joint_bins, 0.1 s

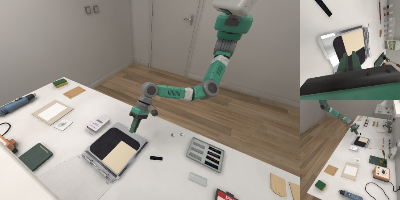R joints -5 62 60 68 -23 -75 44, 703 -262 848, 64 -5 -77, 76 -7 64, 14. Torso joints 41. Base. Camera 1055 27 1422, -67 -37 -64, -50 87 2

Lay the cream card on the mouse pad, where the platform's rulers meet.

129 130 126 129 123 120 128 32 128 128 128 128
